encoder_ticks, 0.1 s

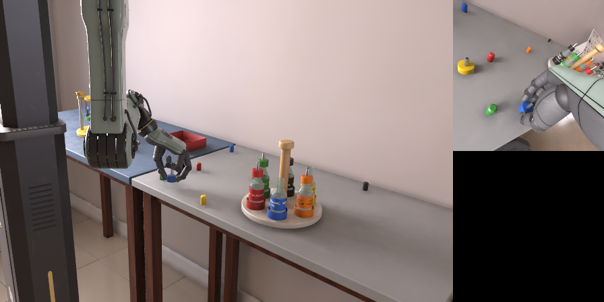R joints -60 -15 114 -37 -98 87, 332 190 41, 0 1 -100, 85 -53 0, 21, tips 20 34 148, 31 73 149, 8 75 149, -13 49 72. Torso joints 744. Base. Camera -277 -937 561, 56 77 -32, 82 -58 4
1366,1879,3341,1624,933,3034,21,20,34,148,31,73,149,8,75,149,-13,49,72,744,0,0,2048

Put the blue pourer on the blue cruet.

1438,1876,3392,1610,918,2965,6,22,59,141,29,59,145,8,63,145,-13,50,69,744,0,0,2048
